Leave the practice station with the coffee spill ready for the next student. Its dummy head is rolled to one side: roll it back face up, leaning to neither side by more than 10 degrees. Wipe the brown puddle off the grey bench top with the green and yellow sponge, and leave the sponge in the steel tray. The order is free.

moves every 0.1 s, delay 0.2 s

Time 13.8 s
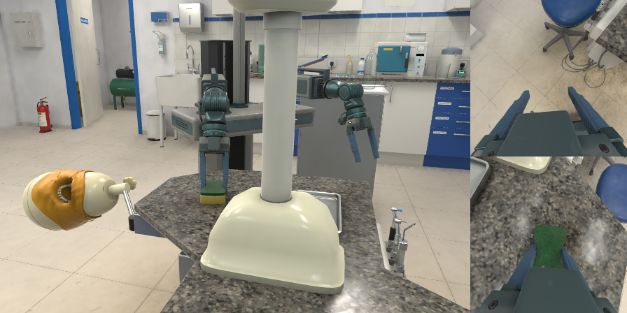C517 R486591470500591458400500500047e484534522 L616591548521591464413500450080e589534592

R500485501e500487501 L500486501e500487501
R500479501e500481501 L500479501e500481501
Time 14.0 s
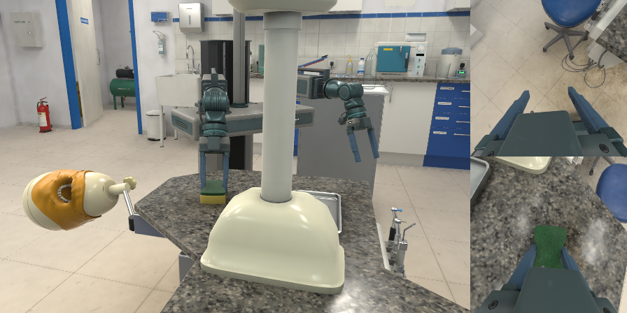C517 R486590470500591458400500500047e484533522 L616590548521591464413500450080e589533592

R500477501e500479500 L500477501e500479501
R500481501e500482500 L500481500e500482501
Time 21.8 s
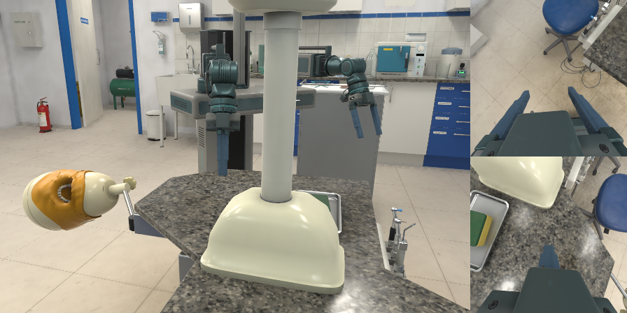C517 R487572453500595467400499496000e485512499 L616569548521591464413500450080e590512592

R444501510503495501500
R445501510503495501500
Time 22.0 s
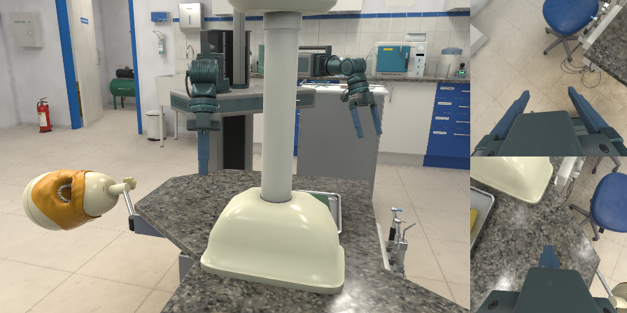C517 R478572454500595468400498494000e480512499 L616569548521591464413500450080e590512592

R444501509502496501500
R445500510502496501500
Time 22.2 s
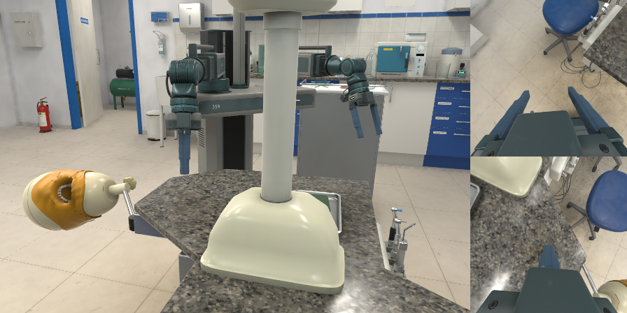C517 R464573456501596471401498489000e464512500 L616569548521591464413500450080e590512592

R444501510503495500500
R444501510503495500500
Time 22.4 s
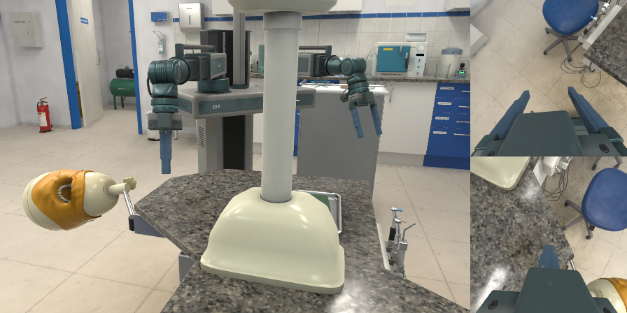C517 R452573458502596473401498486000e455512500 L616569548521591464413500450080e590512592

R445501509503495501500
R446500509502496501500
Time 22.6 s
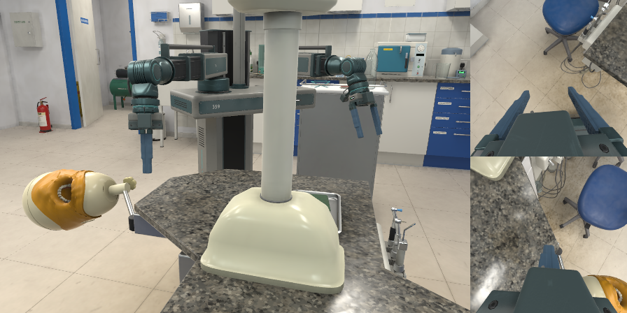C517 R440573460503597475402499482000e444512500 L616569548521591464413500450080e590512592

R445500510502496501500
R444500510503495501500
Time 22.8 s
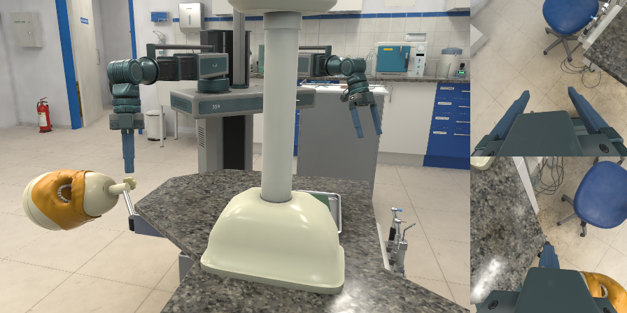C517 R429573462504597477402499479000e434512500 L616569548521591464413500450080e590512592

R445500510503495501500
R444500509503495501500
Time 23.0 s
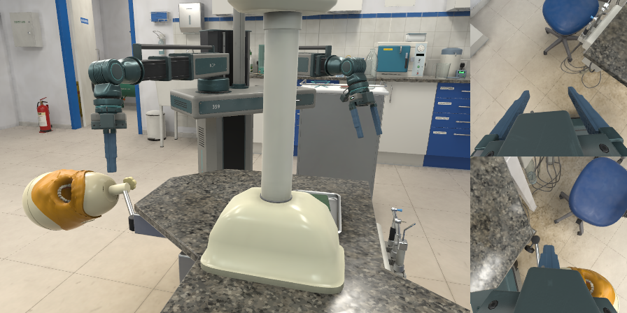C517 R420574463504598478403499476000e429512500 L616569548521591464413500450080e590512592

R445500510503496501500
R445500509503496501500
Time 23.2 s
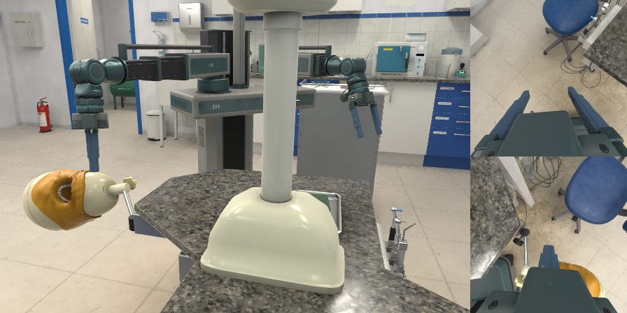C517 R405574465505598481404499471000e413512500 L615569548521591464413500450080e590512592

R446500510502495501500
R445500510502495501500
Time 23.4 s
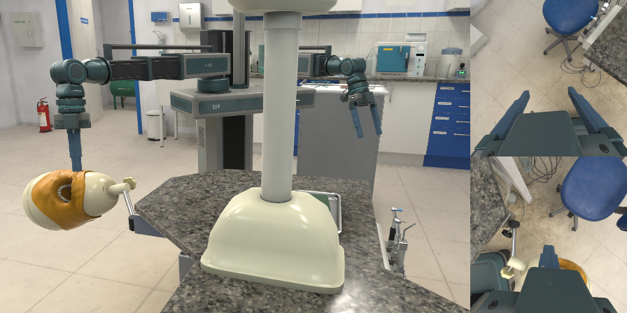C517 R393574467505599484405499468000e403512499 L615569548521591464413500450080e590512592

R450500509503496501500
R455500508502496500500
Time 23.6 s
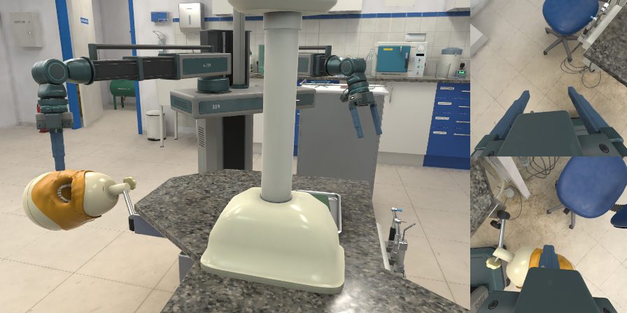C517 R381574469505599485406499465000e392512499 L615569548521591464413500450080e590512592

R470499506501497500500
R483499504
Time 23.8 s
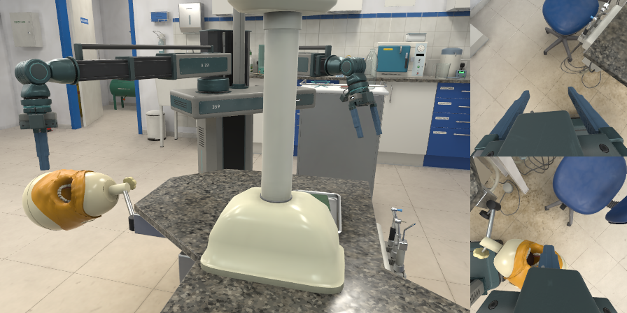C517 R374575470505599487407500463000e387512499 L615569548521591464413500450080e590512592

hold
R499499501
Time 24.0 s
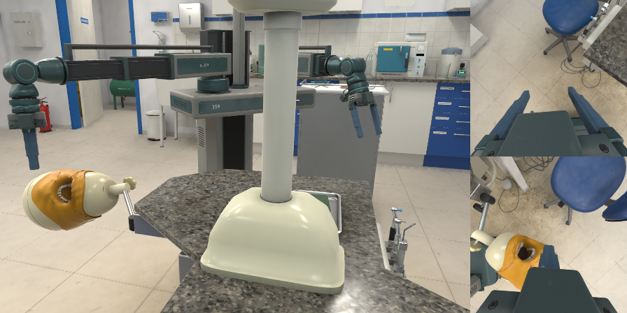C517 R367575471506599488408501461000e379512499 L615569548521591464413500450080e590512592

hold
R500499501
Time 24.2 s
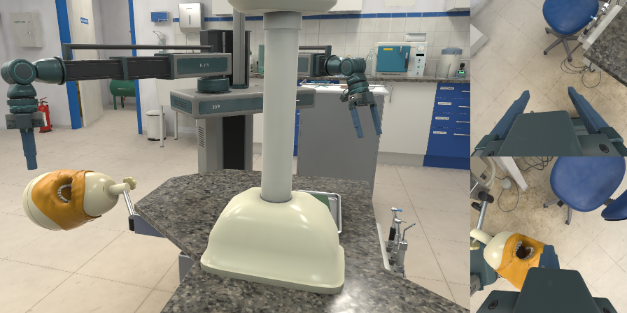C517 R367575471506599488408500461000e379512499 L615569548521591464413500450080e590512592

hold
R500502501e500504499 L500503501e500504501
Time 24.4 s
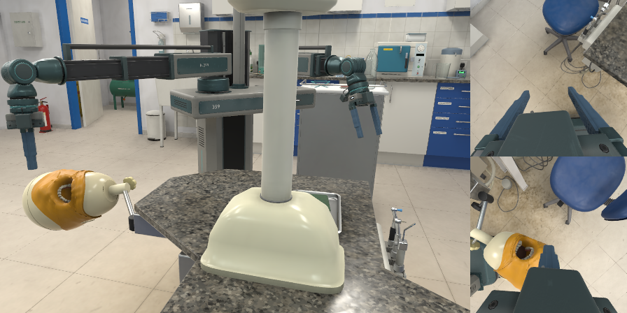C517 R367575471505599488408500461000e379512499 L615569548521591464413500450080e590512592

R501509501e501511499 L500509501e500511501
R501516501e501518499 L501517501e500518501
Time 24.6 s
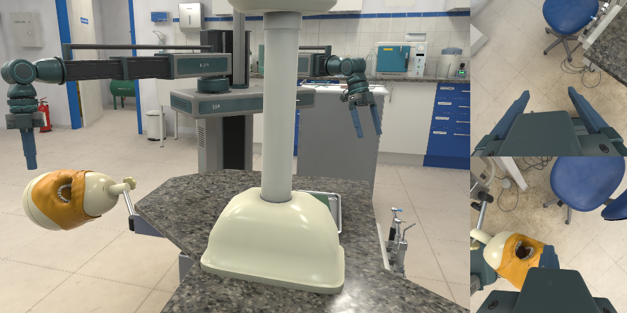C517 R367575471505599488408500461000e379513499 L615570548521591464413500450080e590513592

R500522501e501521498 L501522501e501521499
R500527501e501523497 L501527501e502523497
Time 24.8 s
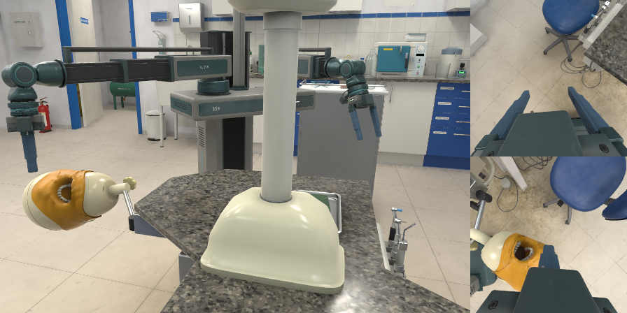C517 R367579471505599488408500461000e379516499 L615573548521591464413500450080e589516592

R500529501500500500500e501523497 L500529501e502523496
R501527501e501523498 L500527500e501523498
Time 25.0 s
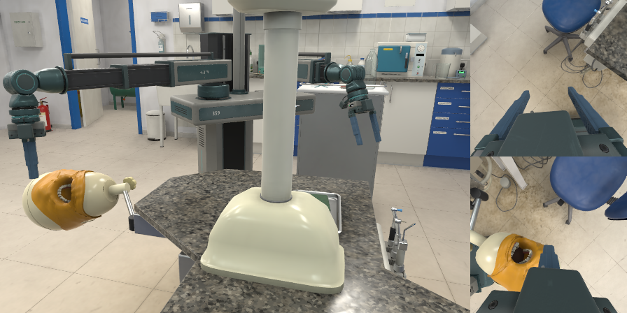C517 R367584471505599488408500461000e379521499 L615578548521591464413500450080e590521592

R500527501e500523499 L500526501e500523500
R500527501e500523499 L501526501e501523500
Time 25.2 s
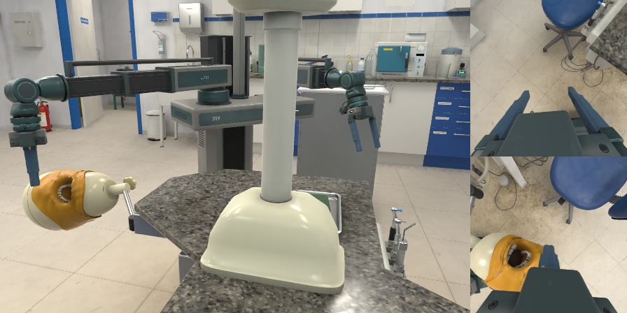C517 R367589471505599489408500461000e379526498 L615584548520591465413500450080e590526591

R500527501e500523499 L501526501e501523500
R501527501e501523499 L500527501e501523500
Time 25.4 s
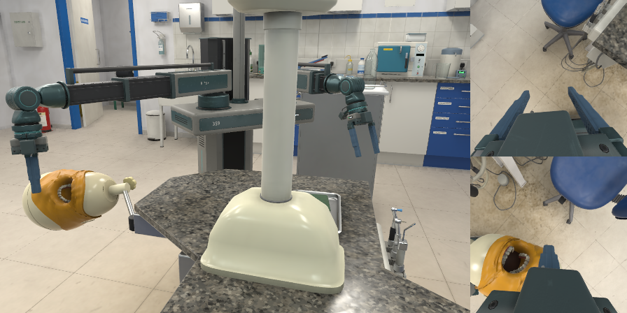C517 R367594471505599489408500461000e379531498 L615589548520591465413500450080e590531591

R501527501e500523499 L500527501e500523500
R500526501e500522499 L500525501e500522500
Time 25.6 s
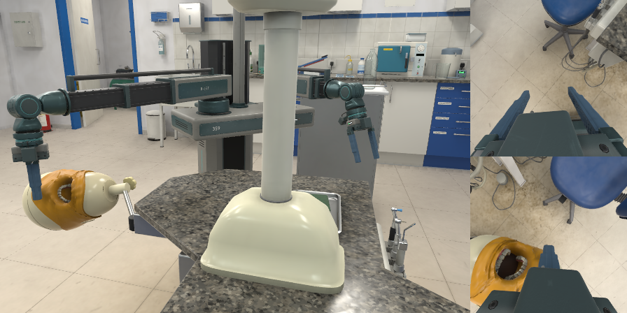C517 R367599471505599489408500461000e379536498 L615594548520591465413500450080e590536591

R500522501e499522500 L501521501e499522503
R500515501e499518501 L500515501e498518504
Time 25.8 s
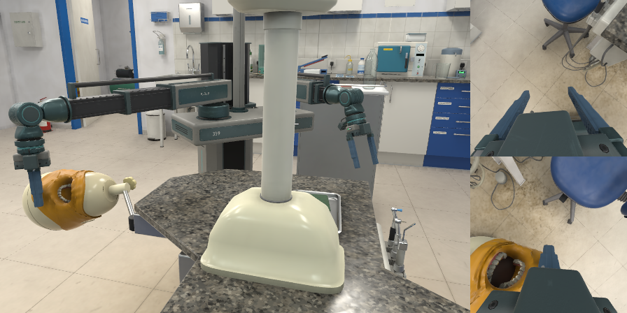C517 R367604471505599489408500461000e379541498 L615599548520591465413500450080e590541591

hold
hold
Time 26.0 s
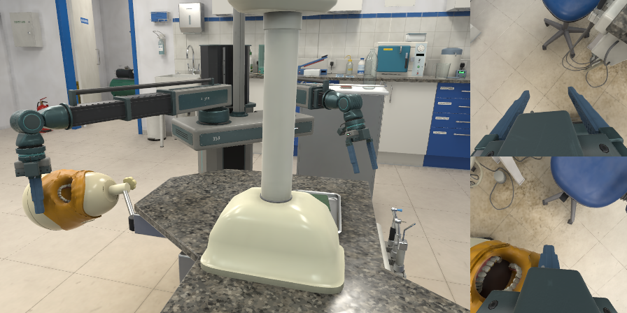C517 R367608471505599488408500461000e379546499 L615603548521591464413500450080e590546592

hold
R500497501497500499500
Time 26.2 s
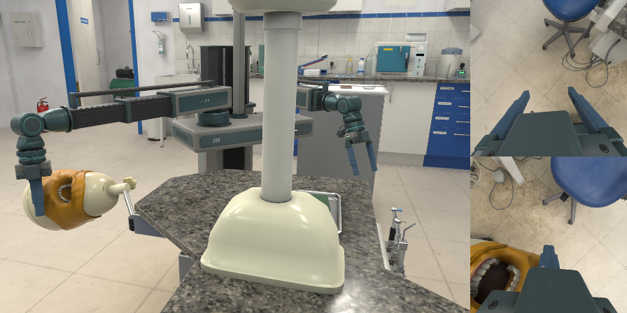C517 R367608471505599488408500461000e379546499 L615603548521591464413500450080e589546592

R500496502494500498500
R499494504489500496500 L501499501
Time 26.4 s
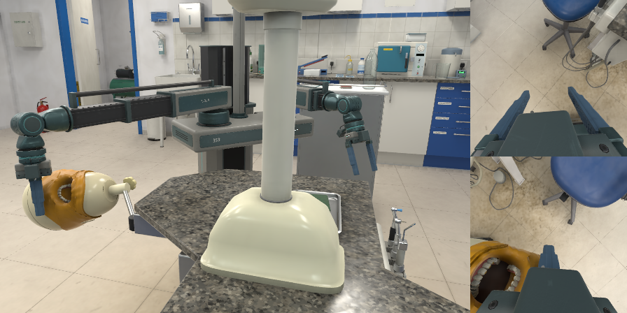C517 R367608471506599487408500461000e379546500 L615603548521591464413500450080e589546592

R499490504485500494500
R498487506484500493500
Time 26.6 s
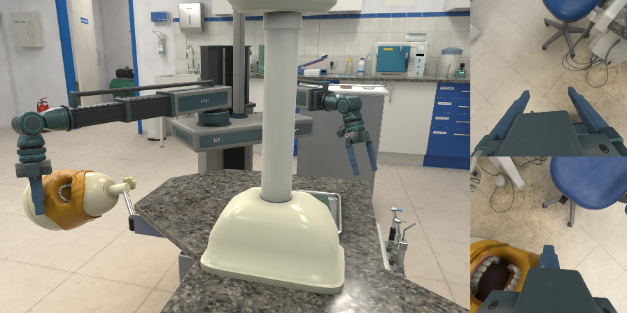C517 R367607471508598480408500461000e377546504 L615603548521591464413500450080e589546592

R498484508484500493500
R496482513484500494500
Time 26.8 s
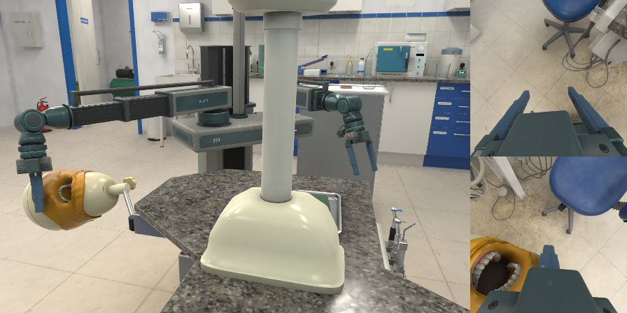C517 R367605471514594468408500461000e375546511 L616603548521591464413500450080e590546592

R495480518483500494500
R494478522483499493500
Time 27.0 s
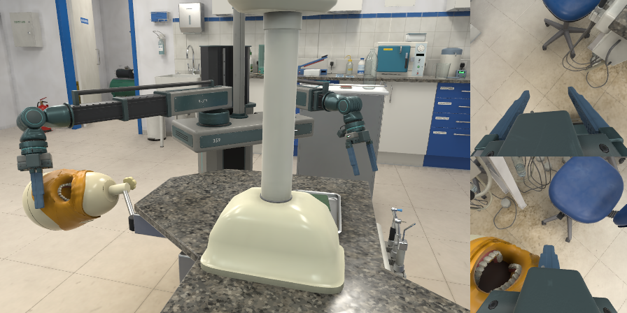C517 R367602472518589457408500461000e373546517 L616603548521591464413500450080e590546592

R492475526483499493500
R491475527484499494500
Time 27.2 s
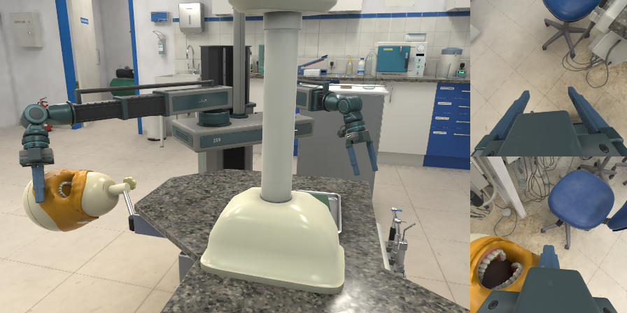C517 R367597475522582447408500462000e371546526 L616603548521591464413500450080e589546592

R494476527485499494500 L500498501
R497478527488499495500
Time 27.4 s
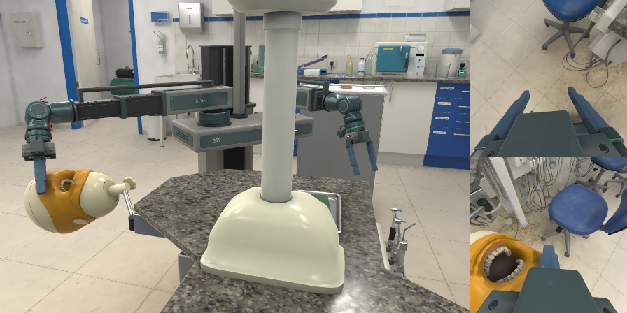C517 R365593480526574438408500462000e368546535 L615603548521591464413500450080e589546592

R498482525490499497500
R500488519494499498500
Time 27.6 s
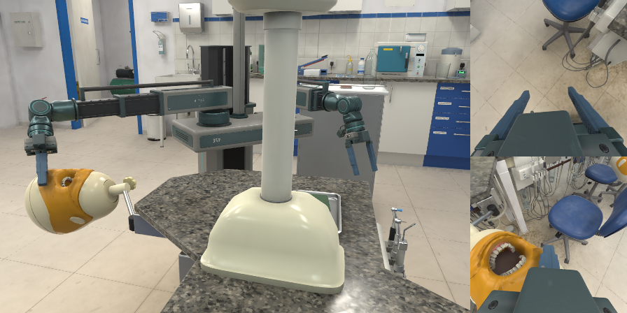C517 R365588485529567432408501462000e367546543 L615603548521591464413500450080e589546592

R501493512497500499500 L500499500
R501496506
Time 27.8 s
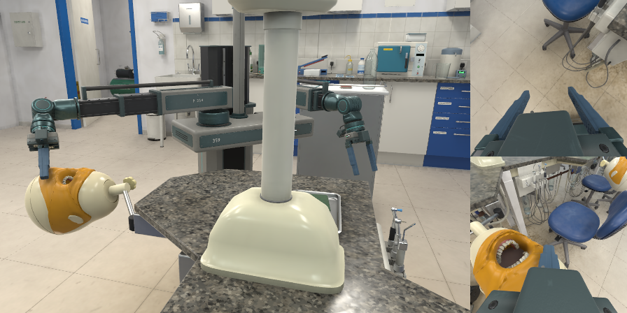C517 R364586489530563429408500461000e366546548 L615603548521591464413500450080e589546592

L500499501
R501498502500499500500
